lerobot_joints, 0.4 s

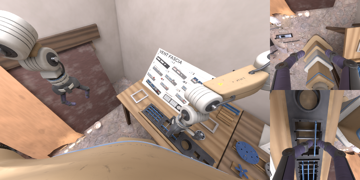R joints 89 22 -119 133 -65 -19 61, 213 -182 63, -5 5 -100, -72 69 7, 8, tips 0 -13 146, 0 12 146. L joints 111 50 -102 134 -84 12 -55, 293 298 209, 0 0 -100, 67 -74 0, 50, tips 0 34 146, 0 -33 147. Torso joints 568. Base. Camera 90 6 607, 58 4 -81, 8 -100 0
{"right_j1.pos": 89.4, "right_j2.pos": 22.0, "right_j3.pos": -118.8, "right_j4.pos": 133.3, "right_j5.pos": -64.9, "right_j6.pos": -18.6, "right_j7.pos": 60.6, "right_grip.pos": 6, "right_thumb_x.pos": 0.0, "right_thumb_y.pos": -12.6, "right_thumb_z.pos": 145.9, "right_index_x.pos": 0.0, "right_index_y.pos": 12.0, "right_index_z.pos": 146.3, "left_j1.pos": 111.4, "left_j2.pos": 50.3, "left_j3.pos": -102.1, "left_j4.pos": 133.8, "left_j5.pos": -83.9, "left_j6.pos": 12.3, "left_j7.pos": -54.9, "left_grip.pos": 40, "left_thumb_x.pos": 0.0, "left_thumb_y.pos": 33.5, "left_thumb_z.pos": 146.2, "left_index_x.pos": 0.0, "left_index_y.pos": -33.3, "left_index_z.pos": 146.9, "t1.pos": 568.0, "forward.pos": 0.0, "left.pos": 0.0, "turn_left.pos": 0.0}

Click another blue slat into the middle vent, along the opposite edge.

{"right_j1.pos": 95.1, "right_j2.pos": 35.9, "right_j3.pos": -120.4, "right_j4.pos": 136.7, "right_j5.pos": -67.5, "right_j6.pos": -16.9, "right_j7.pos": 49.6, "right_grip.pos": 7, "right_thumb_x.pos": 0.0, "right_thumb_y.pos": -12.1, "right_thumb_z.pos": 145.8, "right_index_x.pos": 0.0, "right_index_y.pos": 12.1, "right_index_z.pos": 146.2, "left_j1.pos": 111.4, "left_j2.pos": 50.1, "left_j3.pos": -102.1, "left_j4.pos": 133.8, "left_j5.pos": -83.9, "left_j6.pos": 12.3, "left_j7.pos": -54.7, "left_grip.pos": 40, "left_thumb_x.pos": 0.0, "left_thumb_y.pos": 33.8, "left_thumb_z.pos": 146.4, "left_index_x.pos": 0.0, "left_index_y.pos": -33.4, "left_index_z.pos": 146.8, "t1.pos": 568.1, "forward.pos": 0.0, "left.pos": 0.0, "turn_left.pos": 0.0}
